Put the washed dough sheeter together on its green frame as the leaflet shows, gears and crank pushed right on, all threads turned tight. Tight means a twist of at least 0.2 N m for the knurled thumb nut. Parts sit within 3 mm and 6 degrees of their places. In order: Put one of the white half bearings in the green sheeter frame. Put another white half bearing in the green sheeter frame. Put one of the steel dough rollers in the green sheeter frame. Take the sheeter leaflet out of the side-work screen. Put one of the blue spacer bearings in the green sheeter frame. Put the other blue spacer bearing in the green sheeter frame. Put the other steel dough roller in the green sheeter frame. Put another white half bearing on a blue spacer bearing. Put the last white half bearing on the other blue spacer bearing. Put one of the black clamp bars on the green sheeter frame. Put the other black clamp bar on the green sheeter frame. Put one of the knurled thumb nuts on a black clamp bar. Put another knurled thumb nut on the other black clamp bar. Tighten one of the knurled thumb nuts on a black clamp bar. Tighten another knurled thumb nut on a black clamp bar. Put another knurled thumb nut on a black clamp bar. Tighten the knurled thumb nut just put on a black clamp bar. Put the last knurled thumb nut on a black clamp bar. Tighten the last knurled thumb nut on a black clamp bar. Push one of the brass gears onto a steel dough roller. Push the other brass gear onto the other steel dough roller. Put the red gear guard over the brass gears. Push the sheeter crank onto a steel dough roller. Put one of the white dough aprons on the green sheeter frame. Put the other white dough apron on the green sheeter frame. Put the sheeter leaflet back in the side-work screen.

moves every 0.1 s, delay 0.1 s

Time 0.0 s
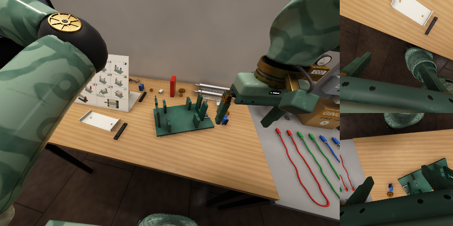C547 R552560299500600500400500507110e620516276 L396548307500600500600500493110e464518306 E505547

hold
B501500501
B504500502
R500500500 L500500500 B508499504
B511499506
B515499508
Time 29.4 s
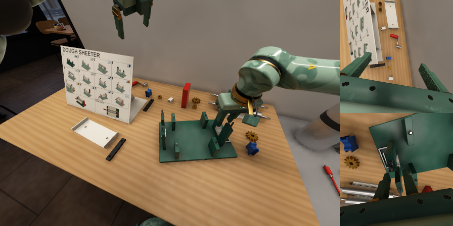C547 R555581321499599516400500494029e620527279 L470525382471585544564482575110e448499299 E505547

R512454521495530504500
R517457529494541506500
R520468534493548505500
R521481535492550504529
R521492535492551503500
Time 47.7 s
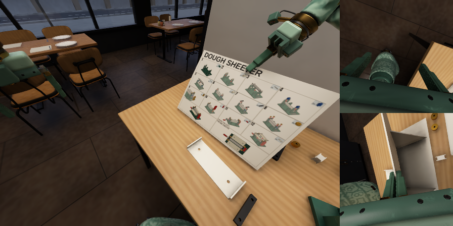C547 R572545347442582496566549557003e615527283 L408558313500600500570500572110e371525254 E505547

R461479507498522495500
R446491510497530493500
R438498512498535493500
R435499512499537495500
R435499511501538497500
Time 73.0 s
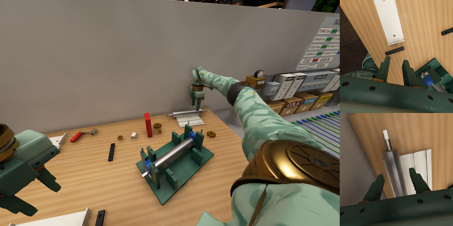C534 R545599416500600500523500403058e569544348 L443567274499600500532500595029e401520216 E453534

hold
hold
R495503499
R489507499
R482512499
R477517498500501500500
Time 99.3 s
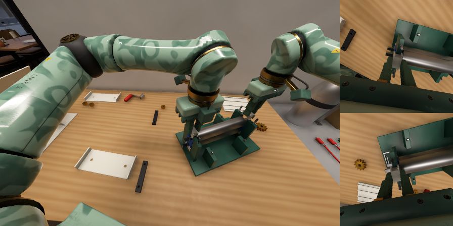C545 R577575327499600500406499465019e615533266 L523576307500600501594500535019e453525323 E519545

R499504500 L501503500501501500500
R500504499 L500504500
R500504499 L500505499
R500505499 L500506499
R499506500 L500506499
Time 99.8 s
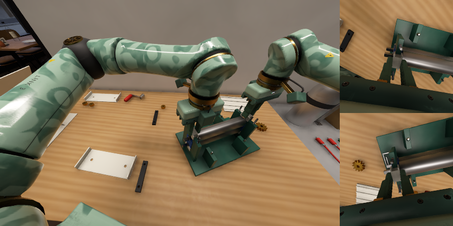C545 R577577327499600499406499465019e615534267 L524578307500600502594499534019e454526323 E519545

R500504500 L500504500
R500501499
hold
hold
R499499500500501501510 L499499499500500501510
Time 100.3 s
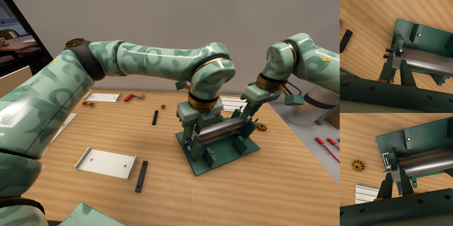C545 R577579327499600499406499465019e615535266 L524580307500600502594499534019e454527323 E519545

hold
R500500499500500500500 L500500499500500500500
hold
hold
hold
R500497500 L500497500
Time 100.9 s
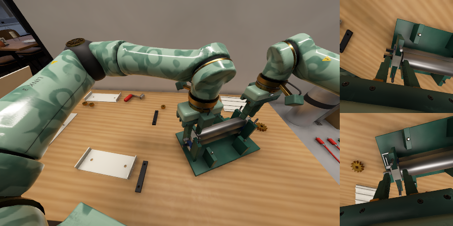C545 R577579327499600499406498465029e615535266 L524580307499600502594500534029e454527323 E519545

R499488500 L499489501
R499479499 L498482505500501500500
R500480499 L494488519499504499500
R500488499 L490500534499507499509
R500495501 L483513546499510499500
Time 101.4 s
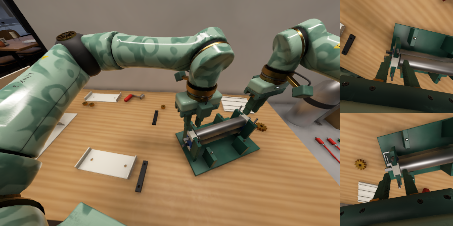C545 R577572327499600499406498465029e615532267 L522575313500600501595500531033e452524323 E519545

L478521552500512499500
L470525552500512499500
L464525549500512500500
L457525545500512500500e467514498
R500499499 L454523541501511500500e465514496
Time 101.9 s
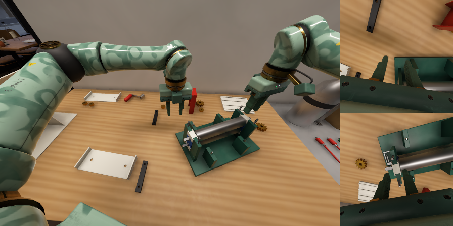C545 R577571327499600499406498465029e614531266 L507587339501600499600499510038e438529323 E519545

L453521535501510501500
L457520529501509501500
L470520519501506501500
L483519510
L493512503500501500500
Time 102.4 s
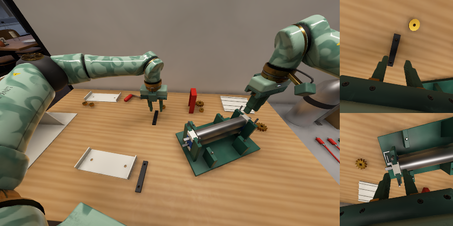C545 R577571327499600499406498465029e615531266 L487598354500600500600500494038e424534321 E519545

hold
hold
hold
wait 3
L501499500
hold
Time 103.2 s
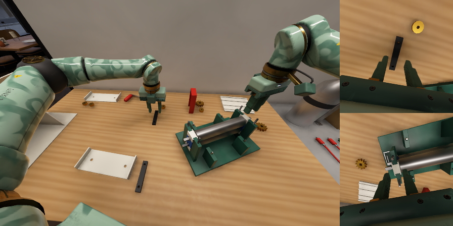C545 R577571327499600499406498465029e615531266 L486600354500600499600500494038e422536321 E519545

hold
hold
L498507498501500501500
L496514498
L497518498
